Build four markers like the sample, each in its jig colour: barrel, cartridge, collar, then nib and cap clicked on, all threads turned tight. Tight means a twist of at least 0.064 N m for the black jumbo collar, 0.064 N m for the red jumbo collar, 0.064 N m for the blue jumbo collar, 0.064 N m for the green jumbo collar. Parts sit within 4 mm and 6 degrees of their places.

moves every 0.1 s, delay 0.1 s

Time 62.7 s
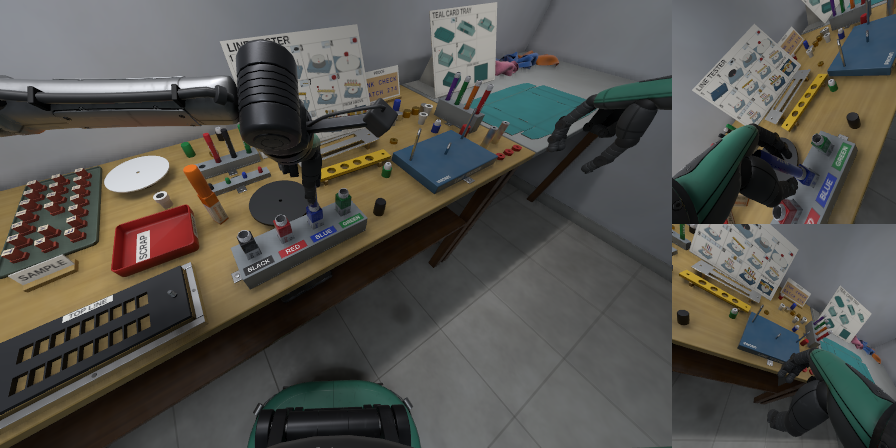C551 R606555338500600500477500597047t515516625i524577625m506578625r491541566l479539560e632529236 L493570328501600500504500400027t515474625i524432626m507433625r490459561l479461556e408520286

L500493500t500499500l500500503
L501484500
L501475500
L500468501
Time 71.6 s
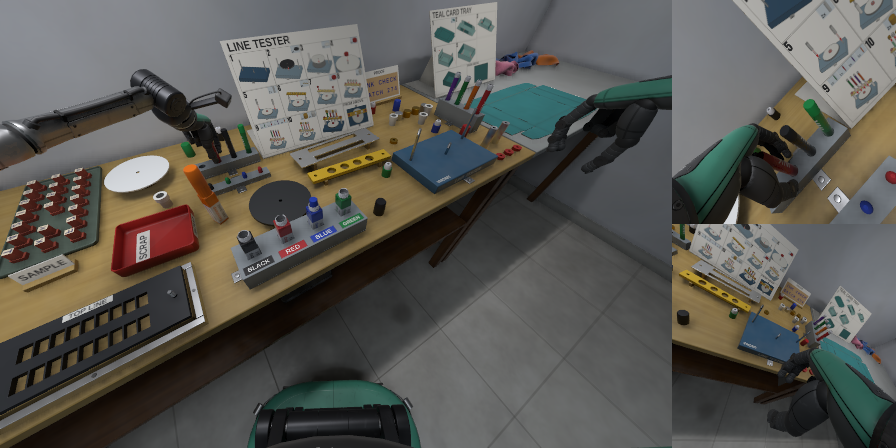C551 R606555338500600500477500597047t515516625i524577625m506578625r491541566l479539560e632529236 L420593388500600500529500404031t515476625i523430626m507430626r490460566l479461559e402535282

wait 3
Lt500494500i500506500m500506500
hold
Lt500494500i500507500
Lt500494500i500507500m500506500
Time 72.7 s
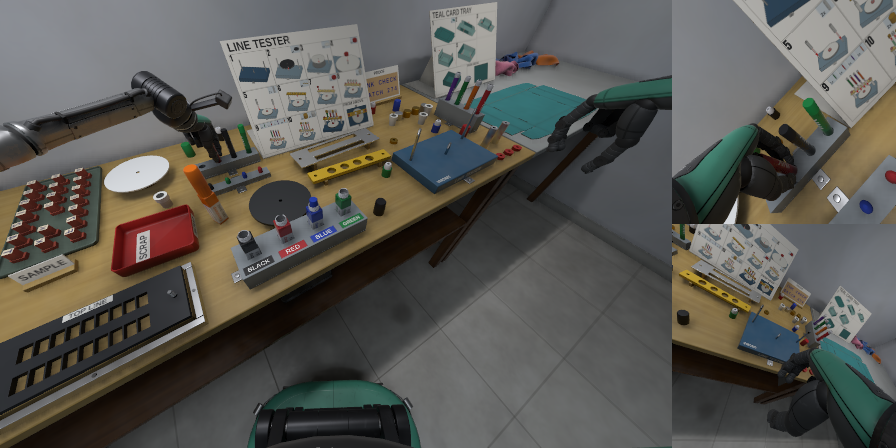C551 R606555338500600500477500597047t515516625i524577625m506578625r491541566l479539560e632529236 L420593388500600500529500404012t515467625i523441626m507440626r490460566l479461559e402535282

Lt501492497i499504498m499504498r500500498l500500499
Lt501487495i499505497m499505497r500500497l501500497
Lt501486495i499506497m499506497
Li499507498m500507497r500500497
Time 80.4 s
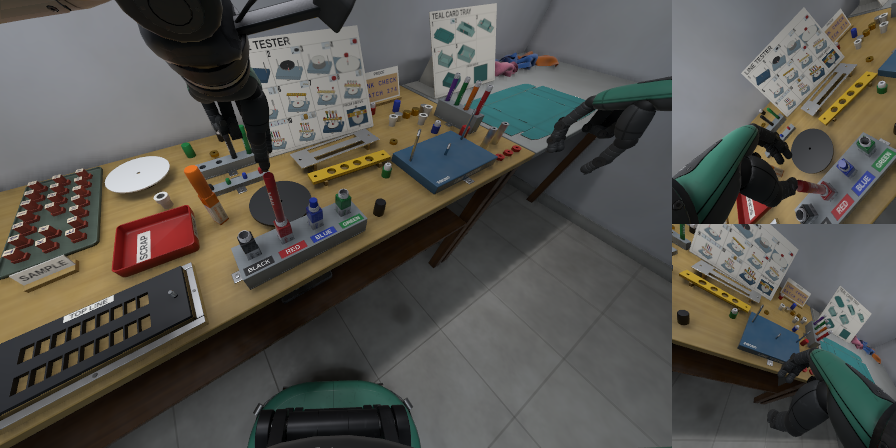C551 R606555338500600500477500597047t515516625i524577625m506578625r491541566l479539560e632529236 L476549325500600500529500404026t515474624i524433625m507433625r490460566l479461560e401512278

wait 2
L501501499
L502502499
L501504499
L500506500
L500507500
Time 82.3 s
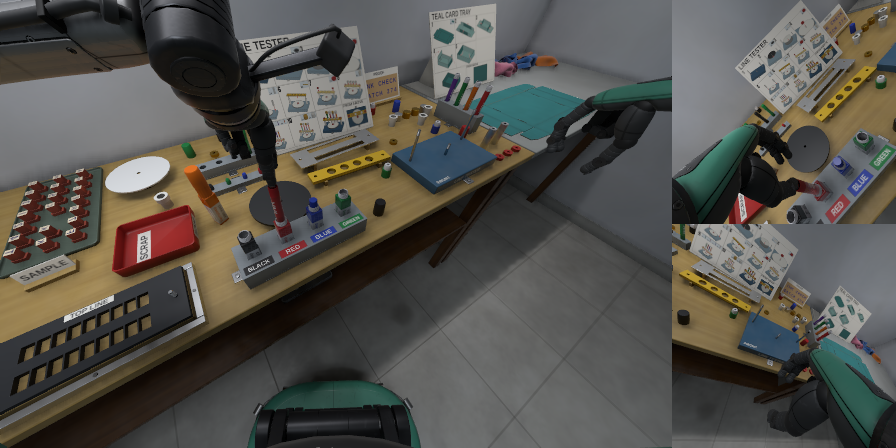C551 R606555338500600500477500597047t515516625i524577625m506578625r491541566l479539560e632529236 L477557325501600500529500404027t515475625i524433625m507433625r490460566l479461560e400517279

L499522500
L499524500
L498525500t499500500e498506500
L498525500
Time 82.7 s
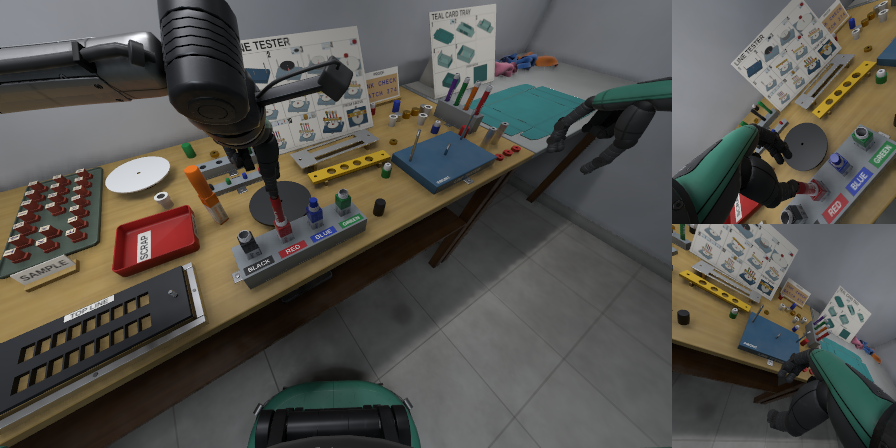C551 R606555338500600500477500597047t515516625i524577625m506578625r491541566l479539560e632529236 L477563325501600500529500404029t514476625i524433625m507433625r490460566l479461560e400519280

L499524500
L499524500t499501501
L499524500t500501501
L499521499t500501501
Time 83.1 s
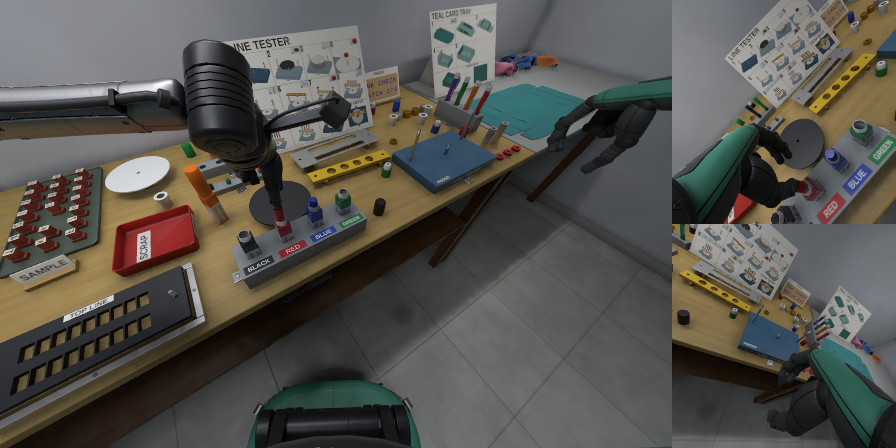C551 R606555338500600500477500597047t515516625i524577625m506578625r491541566l479539560e632529236 L477569325501600500529500404027t514474624i524433625m507433625r490460566l479461560e400521280

L499517499
L499514500
L498514500
L498514500
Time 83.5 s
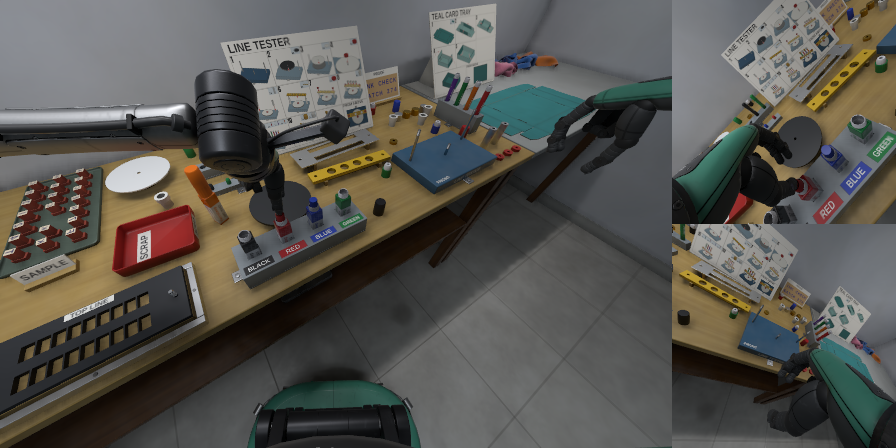C551 R606555338500600500477499597047t515516625i524577625m506578625r491541566l479539560e632529236 L477574326501600500529500404026t514473625i524433625m507433625r490460566l479461560e400523280

hold
Lt501503500
hold
L498513500t501506500i499497500m500497500
L499505500t501506501
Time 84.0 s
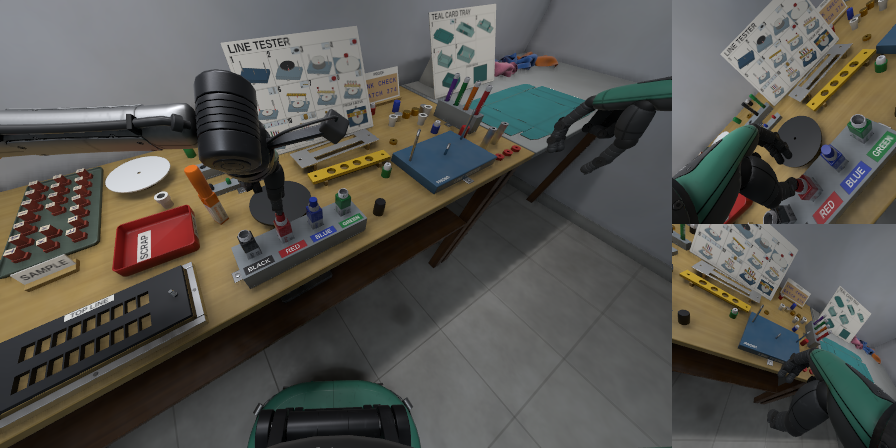C551 R606555338500600500477500597047t515516625i524577625m506578625r491541566l479539560e632529236 L477574325501600500529499404026t515473623i524433625m507433625r490460566l479461560e400523280

L498496501t501506502
L494486509501501501500t500506502
L488479518501502501500t500502500e494491493
L480485528501503500500t500498499e491495490
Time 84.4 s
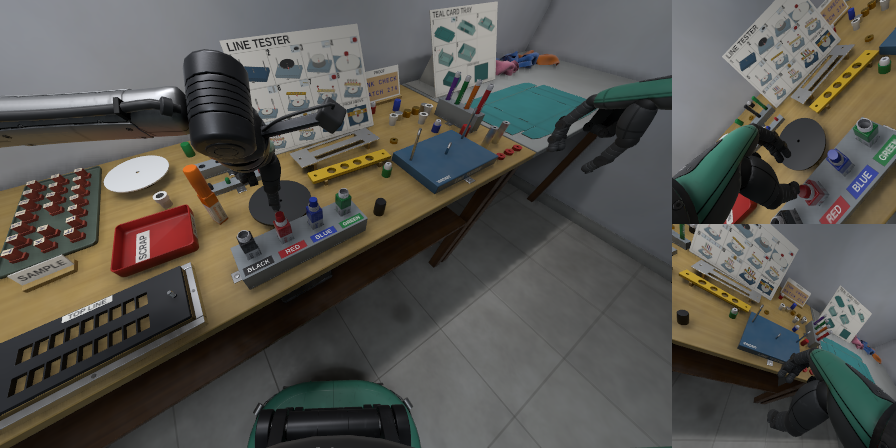C552 R606555337500600500477500597047t515516625i524577625m506578625r491541566l479539560e632529235 L475570327500600499528499404035t515480625i523430625m507430625r490460566l479461560e399522279

L473495537500504500500t500497499e488502489
L470501542500505500500e489504490
L470502543501505500500
L471501542501504500500
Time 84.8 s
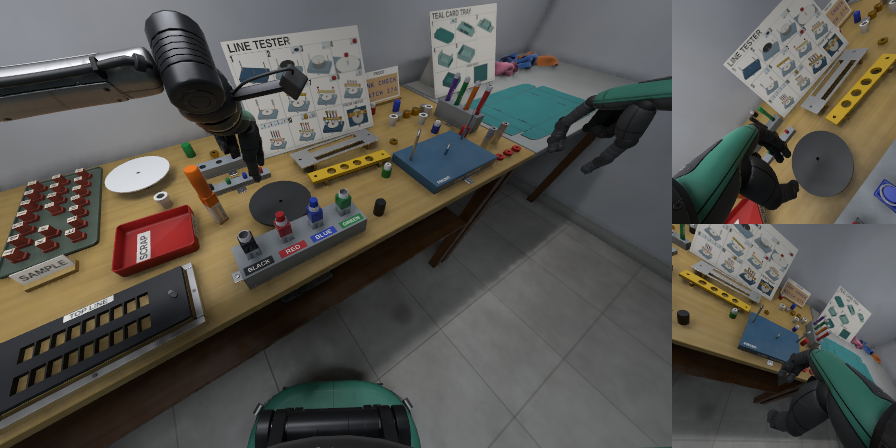C551 R606555338500600500477500597047t515516625i524577625m506578625r491541566l479539560e632529236 L464568344500600499522499402033t515477624i523430625m507430625r490460566l479461560e395522275

L472501542500504500500
L471500542501505500500
L471501542501505499500e503503504
L471501543501504499500e506501506
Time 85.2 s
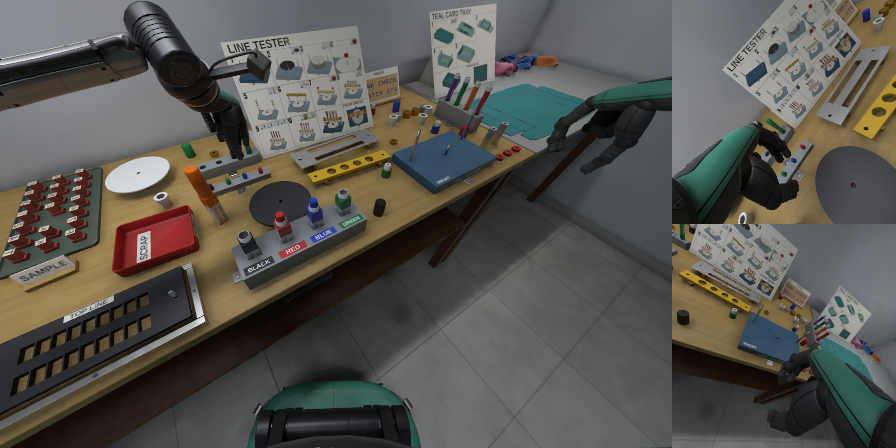C551 R606555338500600500477500597047t515516625i524577625m506578625r491541566l479539560e632529236 L453568360499600499516499401033t515477624i523430625m507430625r490460566l479461560e395524275

L471500543501504500500e510502510
L472499542501505500500e513502512
L472501541501505500500
L474501539501504500500
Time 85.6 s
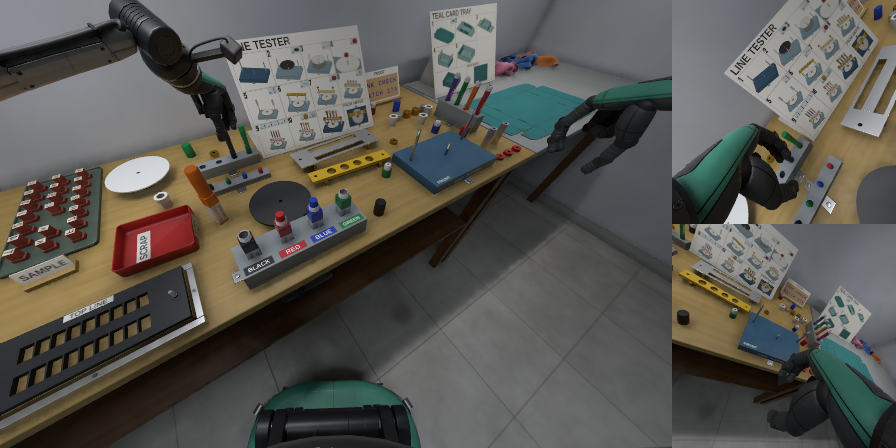C551 R606555338500600500477500597047t515516625i524577625m506578625r491541566l479539560e632529236 L440569378500600499509499400033t515477624i523430625m507430625r490460566l479461560e399525279

L478504534501503500500
L485505523501502500500
L492506513501502500500
L497504506
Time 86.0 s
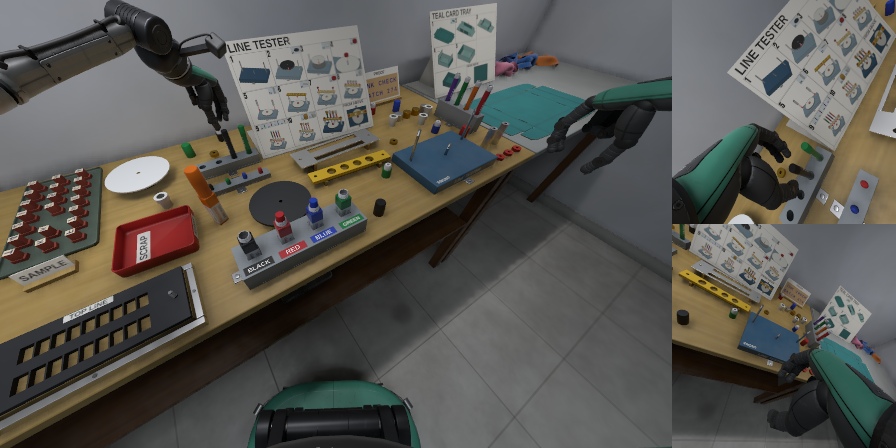C551 R606555338500600500477500597047t515516625i524577625m506578625r491541566l479539560e632529235 L430571392500600499504499400033t515477624i523430625m507430625r490460566l479461560e407527286

L498503503
hold
hold
hold
hold
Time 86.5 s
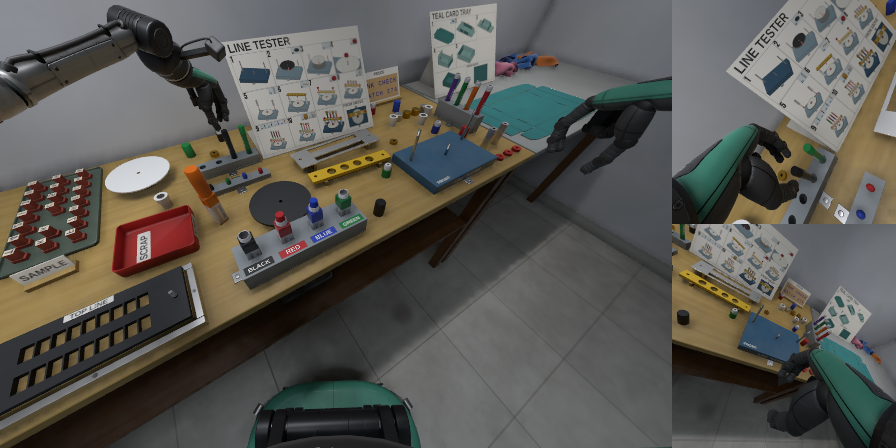C551 R606555338500600500477500597047t515516625i524577625m506578625r491541566l479539560e632529236 L429572394500600500503500400033t515477624i523430625m507430625r490460566l479461560e409528287

hold
L500505500
L500512500
L500519500
L500522500
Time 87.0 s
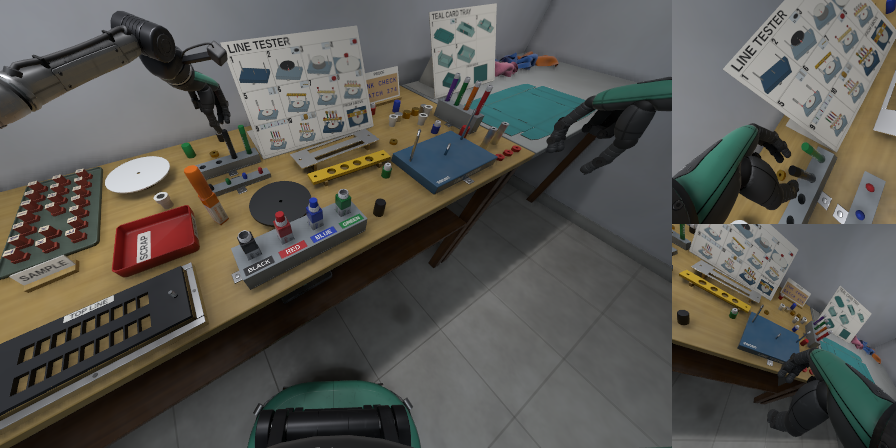C551 R606555338500600500477500597047t515516625i524577625m506578625r491541566l479539560e632529236 L429574394500600500503500400033t515477624i523430625m507430625r490460566l479461560e409529287

L500523500
L500523500
L500524500e501506501
L500524500
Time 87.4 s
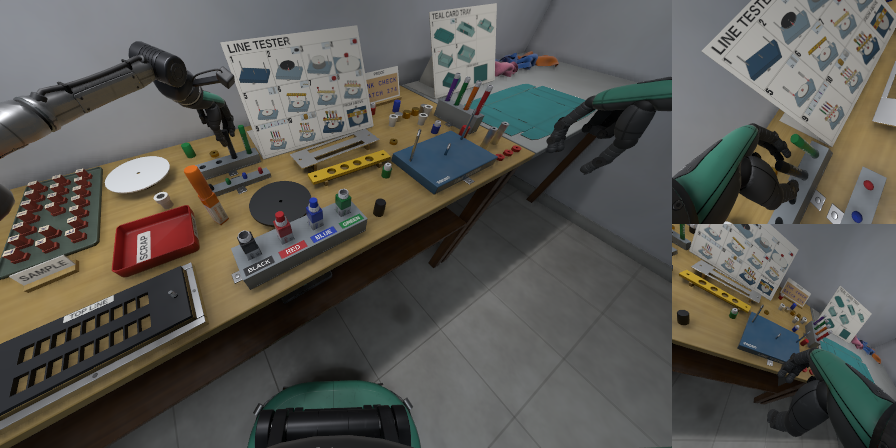C551 R606555338500600500477500597047t515516625i524577625m506578625r491541566l479539560e632529236 L429584394500600500503500400033t515477624i523430625m507430625r490460566l479461560e409533287

L500519500
L500515499
L499507500
hold
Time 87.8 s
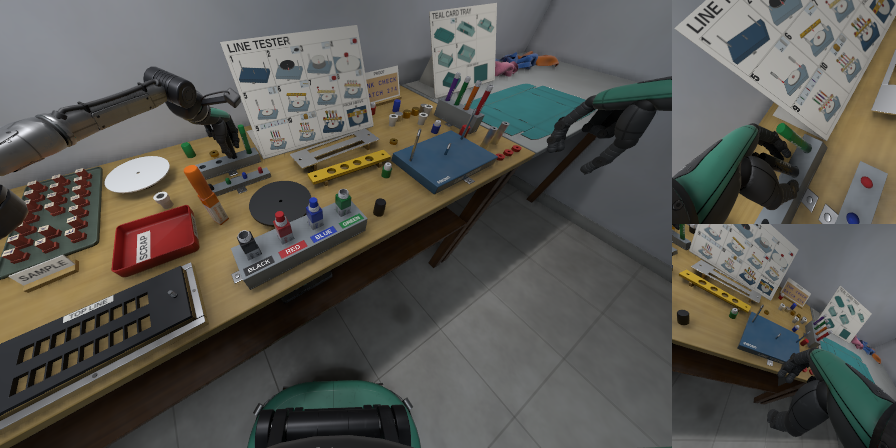C551 R606555338500600500477500597047t515516625i524577625m506578625r491541566l479539560e632529236 L429593394500600500503500400033t515477624i523430625m507430625r490460566l479461560e409536287

hold
L500500499
hold
hold
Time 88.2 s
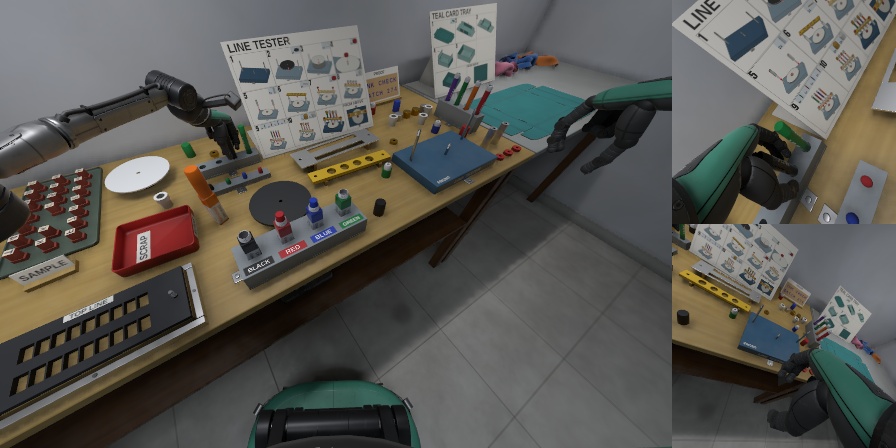C551 R606555338500600500477500597047t515516625i524577625m506578625r491541566l479539560e632529236 L429593394500600500503500400033t515477624i523430625m507430625r490460566l479461560e409536287

Lt500498500i500502500m500502500
Lt500496500i500504500m500504500
Lm500504500
Lt499496500i500504500m500504500
Lt499496500i500504500m500504500
Li500504500m500504500
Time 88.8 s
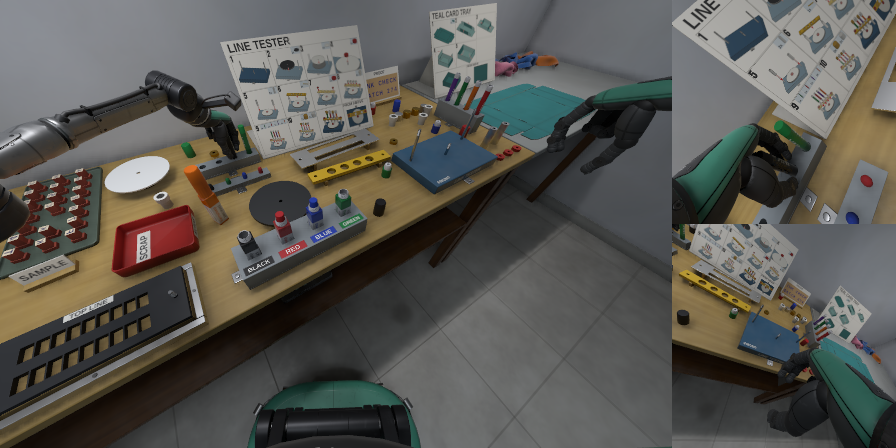C551 R606555338500600500477500597047t515516625i524577625m506578625r491541566l479539560e632529236 L429593394500600500503500400025t516474624i523433625m507433625r490460566l479461560e409536287

Lt500496500i500504500m500505500
Lt500496500i500504500m500505500
Lt500496500i500504500m500505500
Lt500496500i500505500m500505500
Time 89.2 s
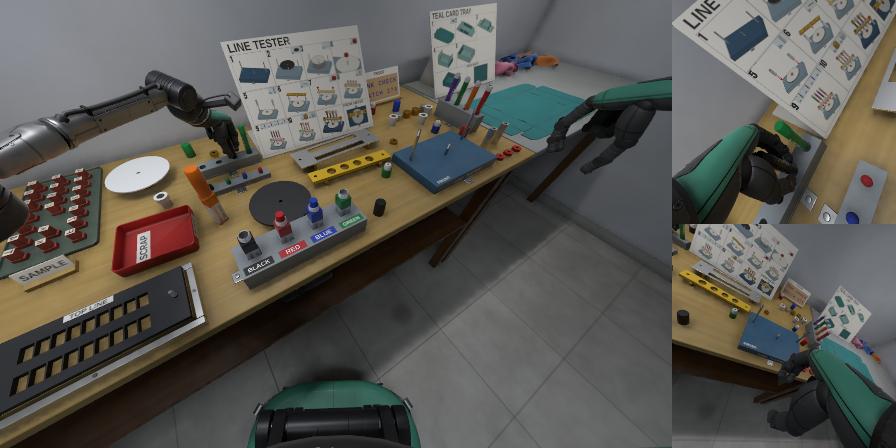C551 R606555338500600500477500597047t515516625i524577625m506578625r491541566l479539560e632529236 L429593394500600500503500400016t515469624i523438625m507439625r490460566l479461560e409536287

Lt500496500i500505500m500505500
Lt500499500i500501500m499501500
Lt501494498i500502499m499502498r500500499l500500499
Lt501489496i499504498m499504497r500500497l500500497
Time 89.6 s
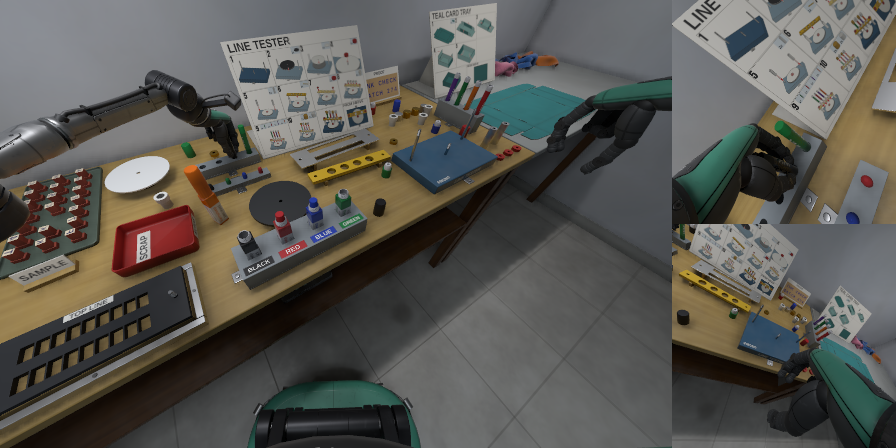C551 R606555338500600500477500597047t515516625i524577625m506578625r491541566l479539560e632529236 L429593394500600500503500400010t515467625i524442626m507443626r490460566l479461560e409536287

Lt501487496i499505498m500506497l501500497
L500499500i499506498m500505498r500500497
L500498500i499507498m500506498r500500497l501499497
L500491500
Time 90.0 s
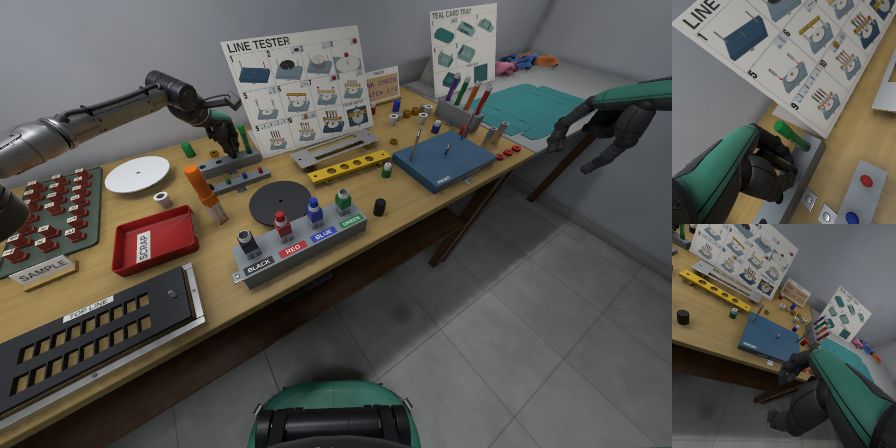C551 R606555338500600500477500597047t515516625i524577625m506578625r491541566l479539560e632529236 L429593394500600500503500400008t515465624i524441625m506443625r490460563l479461557e409536287

L500484500r500500497
L500478500r500500497l500500498
L501475499
L502470497500502500500m500505498r499499497l500500498
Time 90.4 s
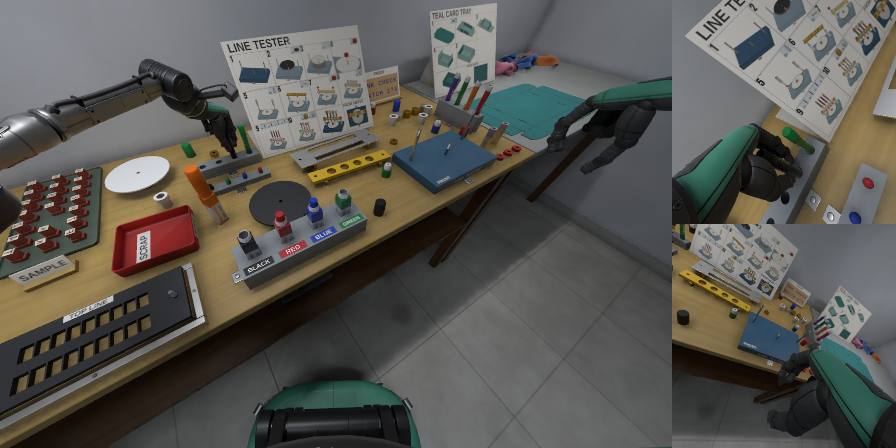C551 R606555338500600500477500597047t515516625i524577625m506578625r491541566l479539560e632529236 L429589394500600500503500400008t515465624i524442626m506443625r491460560l479460555e409534287

L503467492500505500500
L508467479500510500500e481486487
L513471465499515500500r500499499l500499499e472488478
L516477457499517500500e470492473
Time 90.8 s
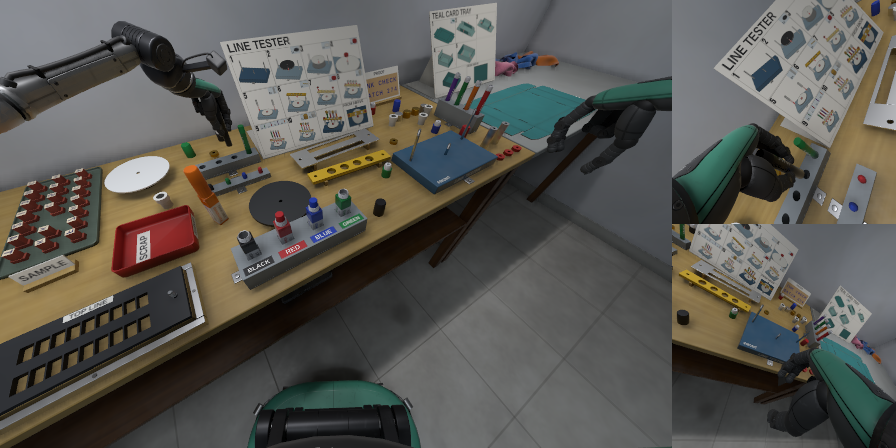C551 R606555338500600500477500597047t515516625i524577625m506578625r491541566l479539560e632529235 L431574390500600500495500400008t515465624i524442626m507443625r490459557l479460552e404529284

L518481454499517500500
L519482453500517499500i498507497r500498499l500499499
L519485452499517499500
L519486452499517500500
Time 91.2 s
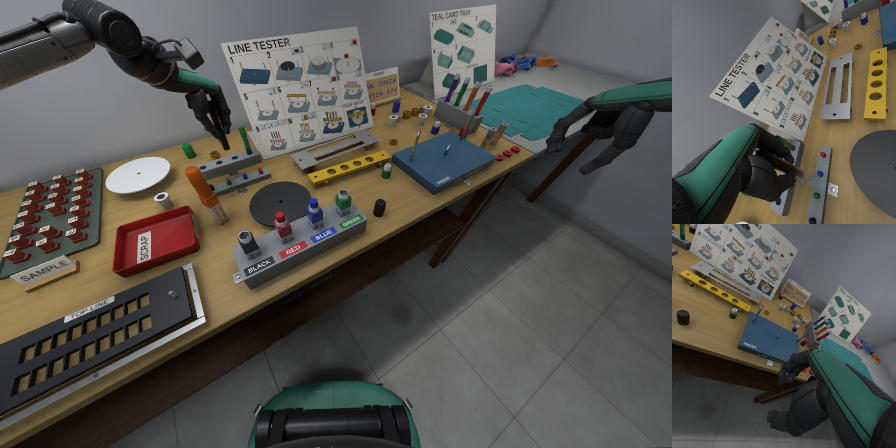C551 R606555338500600500477500597047t515516625i524577625m506578625r491541566l479539560e632529236 L437566374499600501474500404008t515465624i524442626m507443625r490458556l478459552e392527272

L519489452499517500500
L519494451499517499500e486499478
L520498451499517499500e486499476
L520501450499517500500
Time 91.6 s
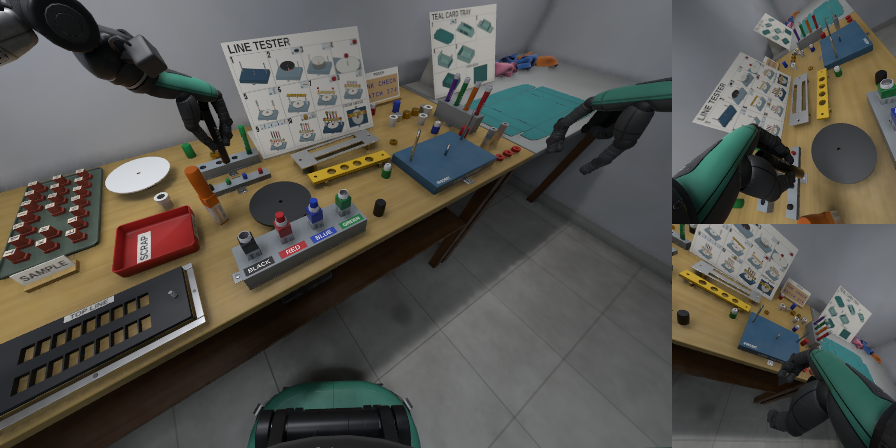C551 R606555338500600500477500597047t515516625i524577625m506578625r491541566l479539560e632529236 L447561350499600501448501415008t515465624i524442625m507443625r490457556l478458551e385527262

L520502451499517500500
L519504451498517499500
L519505451498516499500
L518505455499515500500
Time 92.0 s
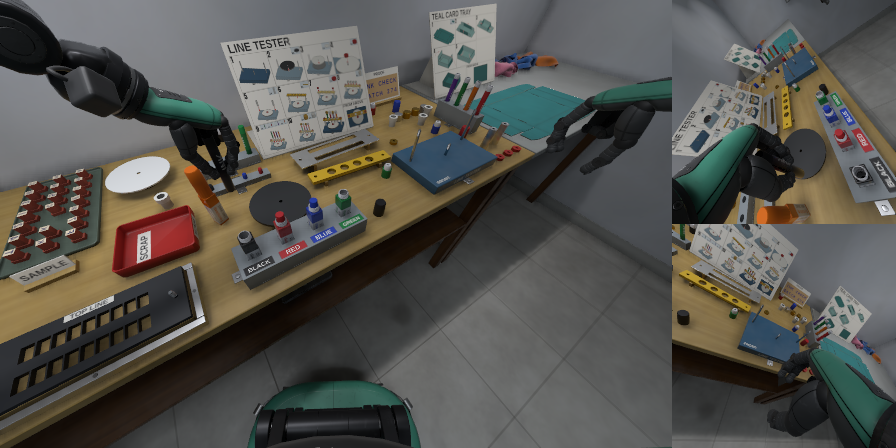C551 R606555338500600500477500597047t515516625i524577625m506578625r491541566l479539560e632529236 L455561329499600501428500430008t515465624i524442625m507443625r490457556l478458551e380528252

L516506460499513500500
L511507472499509499500
L507508485499506499500
L503506493
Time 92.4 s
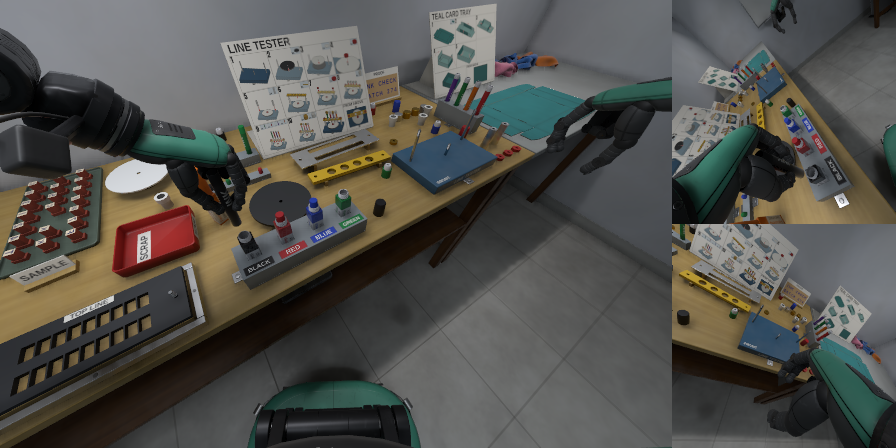C551 R606555338500600500477500597047t515516625i524577625m506578625r491541566l479539560e632529236 L461563313499600500417500444008t515465624i524442625m507443625r490457556l478458551e378529246

L502504497
hold
L500500499
hold
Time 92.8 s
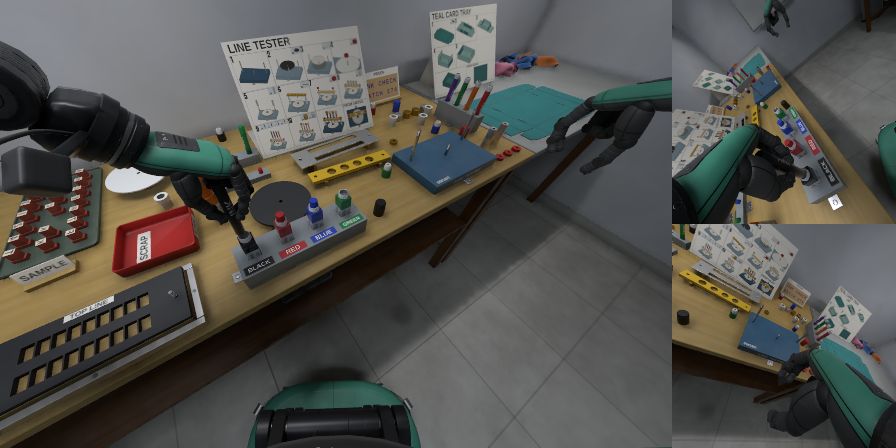C551 R606555338500600500477500597047t515516625i524577625m506578625r491541566l479539560e632529236 L463566310500600500415500447008t515465624i524442625m507443625r490457556l478458551e378530245

hold
hold
L500502501501501500500
L501504502502501499500
L501505501502500499500
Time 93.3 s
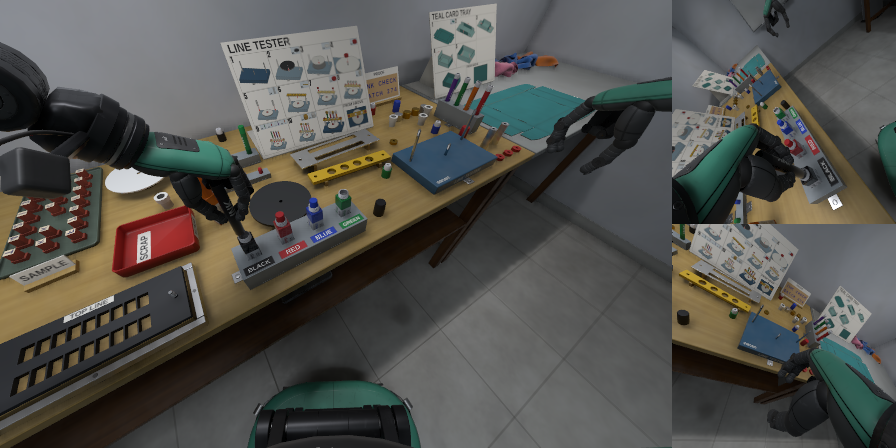C551 R606555338500600500477500597047t515516625i524577625m506578625r491541566l479539560e632529236 L463566310500600500415500447008t515465624i524442625m507443625r490457556l478458551e378530245

L500505500
L499504500
L500503501
L500503500t499489497
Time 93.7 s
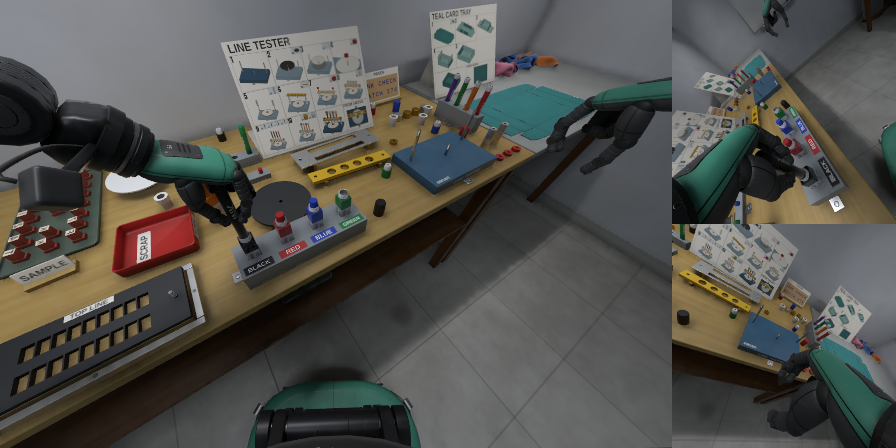C551 R606555338500600500477500597047t515516625i524577625m506578625r491541566l479539560e632529236 L463568311501600502415502447008t515465624i524442625m507443625r490457556l478458551e377530244

L500504500
L500504500
L500504500
hold
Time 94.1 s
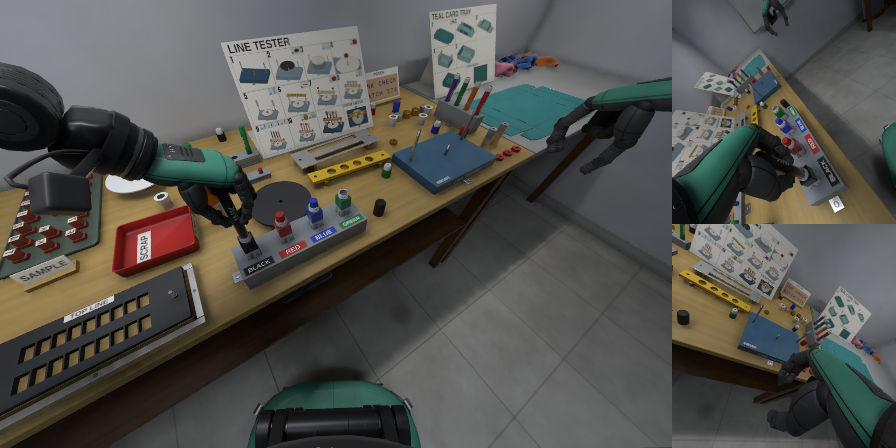C551 R606555338500600500477500597047t515516625i524577625m506578625r491541566l479539560e632529236 L463569311501600502415502447008t514465624i524442625m506444625r490457556l478458551e377531244

L499503500500500500500
L499503500t501488496i499506498
hold
hold
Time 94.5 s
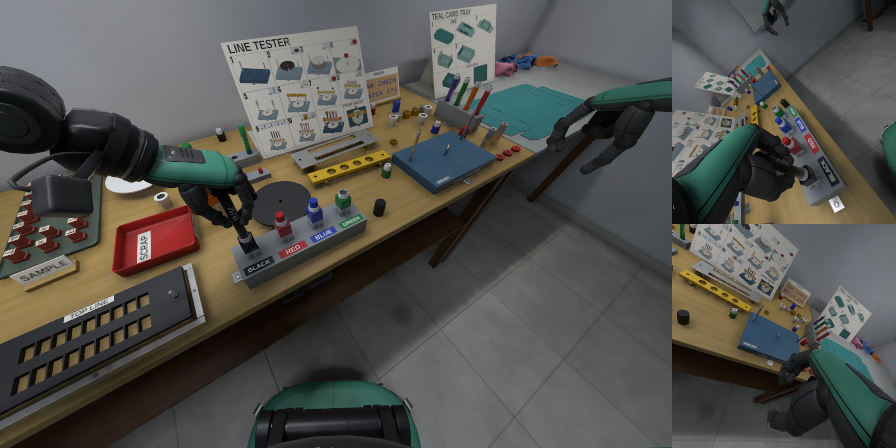C551 R606555338500600500477500597047t515516625i524577625m506578625r491541566l479539560e632529236 L463570311501600502415502447008t514466624i523443625m506444625r490457556l478458551e377531244

Lt501494498i499503499m500502499
Lt500501500i499500500m500501500
Lt500501500i500499500m500499500
Lt500501500i500498500m500498500
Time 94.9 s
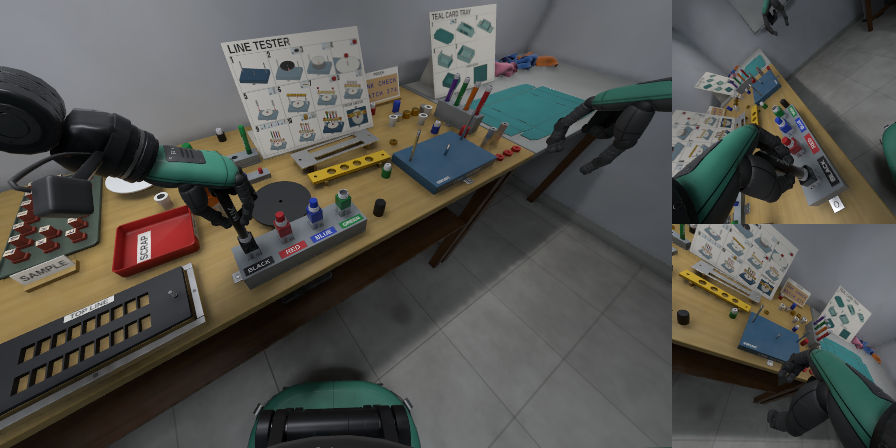C551 R606555338500600500477500597047t515516625i524577625m506578625r491541566l479539560e632529236 L463570311501600502415502447009t514467624i523442625m507443625r490457556l478458551e377531244

Lt500501500i500498500m500497500
Lt500502500i500497500m500497500
Lt501507500i500492500m500491500r500502504l500501503
Lt501506500i500493500
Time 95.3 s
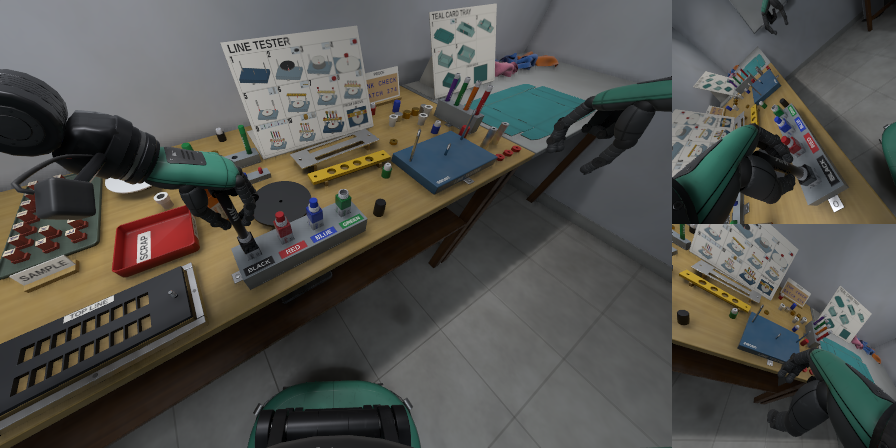C551 R606555338500600500477500597047t515516625i524577625m506578625r491541566l479539560e632529236 L463571311501600502415502447014t514469624i524439625m507440625r490457556l478458551e377531244

Lt501504500r500502507l501502506
hold
L500496499l500500503
L500489499r500500502l500500502
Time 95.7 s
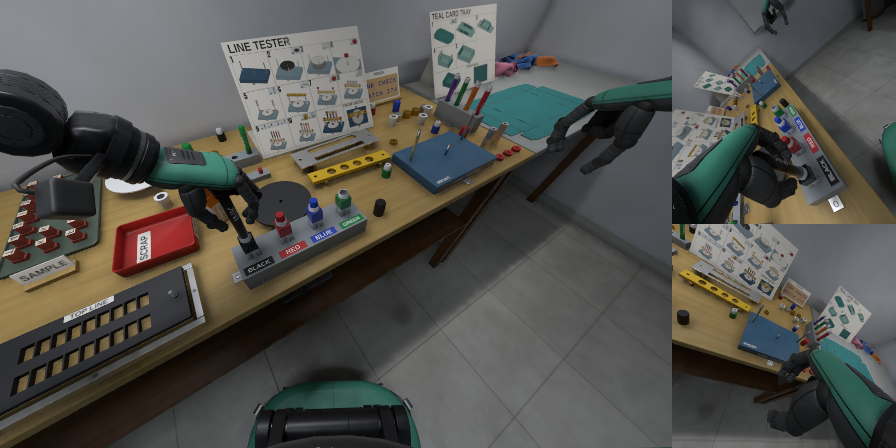C551 R606555338500600500477500597047t515516625i524577625m506578625r491541566l479539560e632529236 L463571311501600502415502447026t515474624i524433625m507433625r490459562l479461556e377531244

L500479500r500500502l500500502
L501471500499500500500
L500466500498500501500r500500502e502488508
L500463500e503486508
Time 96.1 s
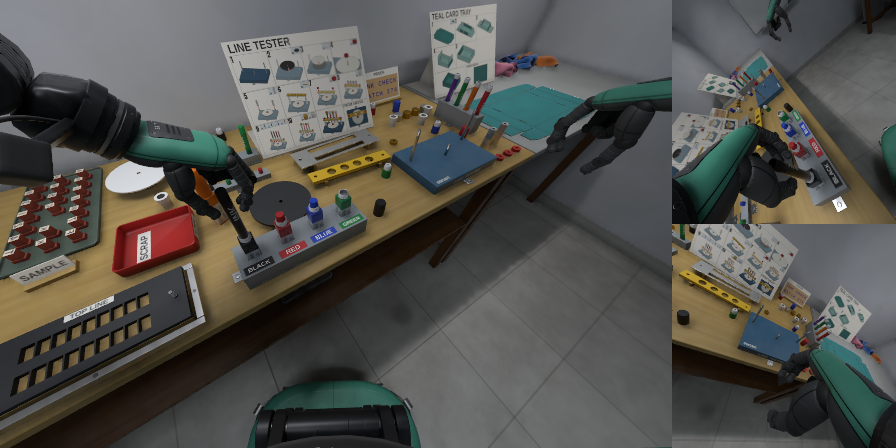C551 R606555338500600500477500597047t515516625i524577625m506578625r491541566l479539560e632529236 L463562311501600502415502447026t515474624i524433625m507433625r490459565l478461559e378529245

L503467502e504491511
L507478504499500500500
L509489506
L510497507
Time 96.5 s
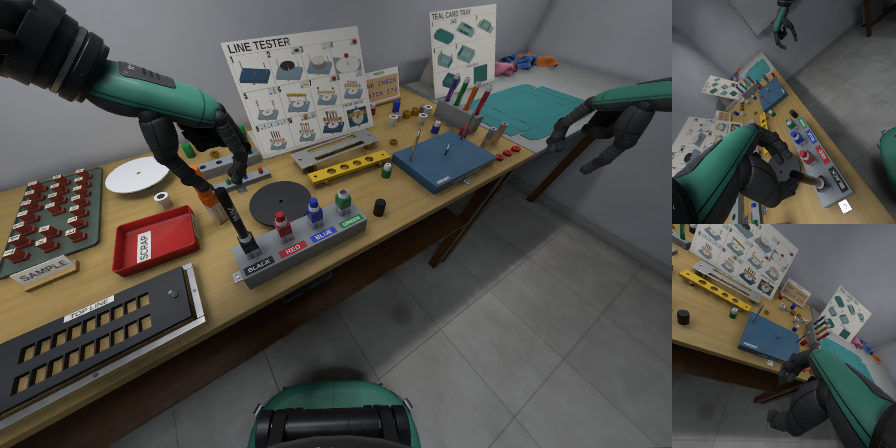C551 R606555338500600500477500597047t515516625i524577625m506578625r491541566l479539560e632529236 L464549312500600500415500447026t515474624i524433625m507433625r490459566l478461559e379525250

L508501505
L505501502
L502500501
hold
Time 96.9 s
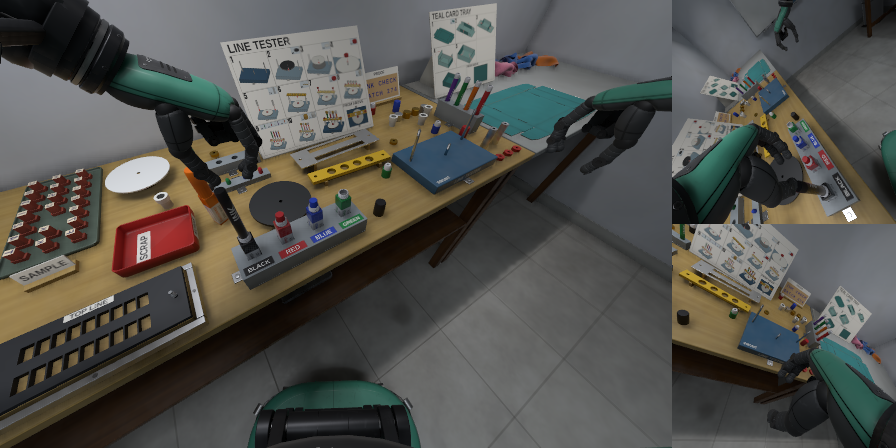C551 R606555338500600500477500597047t515516625i524577625m506578625r491541566l479539560e632529236 L468549314500600500415500447026t515474624i524433625m507433625r490459566l478461559e381524254

L500500500
hold
L500500500
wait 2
L500504500
L499509500
L499510500
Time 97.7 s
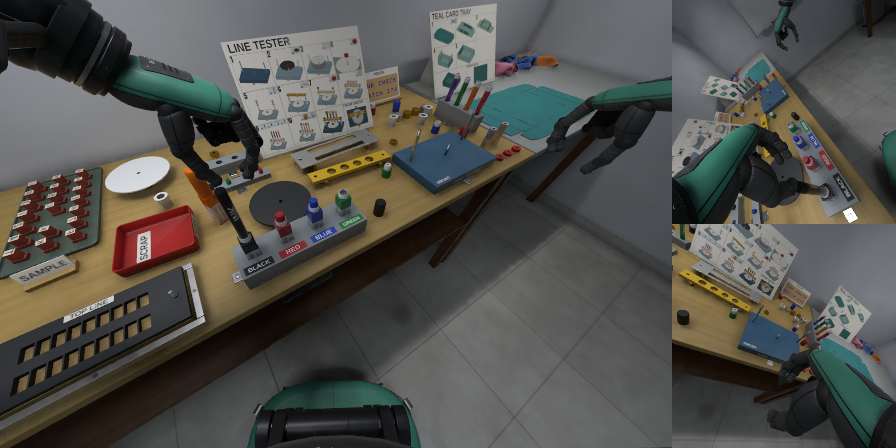C551 R606555338500600500477500597047t515516625i524577625m506578625r491541566l479539560e632529236 L468549314500600500415500447026t515474624i524433625m507433625r490459566l478461559e381525254

L500508499
L501510499
L501512499
L500513499t500502501
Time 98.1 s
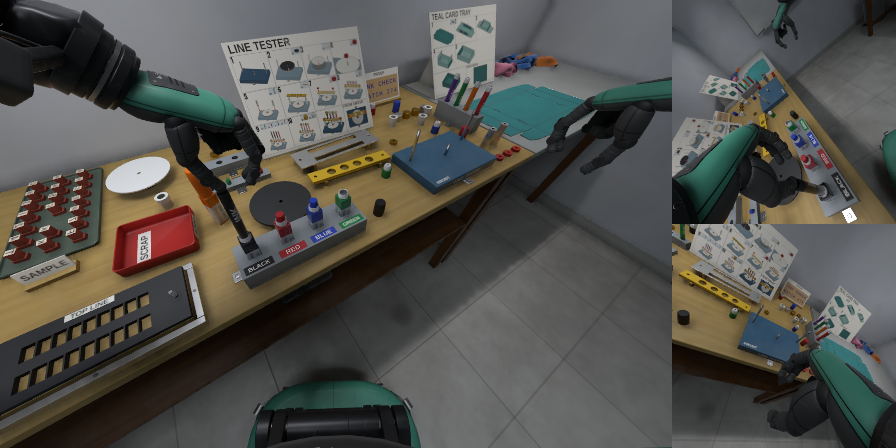C551 R606555338500600500477500597047t515516625i524577625m506578625r491541566l479539560e632529236 L468552314500600500415500447025t515472624i524433625m507433625r490459566l478461559e381526254

L500512500t500503501
L500511500
L500511500
L499510500t499504501
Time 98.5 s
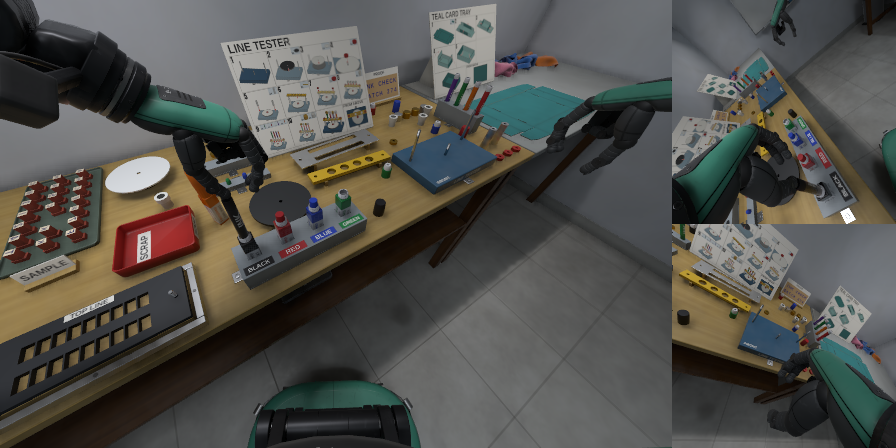C551 R606555338500600500477500597047t515516625i524577625m506578625r491541566l479539560e632529236 L468555314500600500415500447025t516472624i524433625m507433625r490459566l478461559e381526254

L499510500
L499512500t499504501
L500514500t499504501
L500517500500500500500
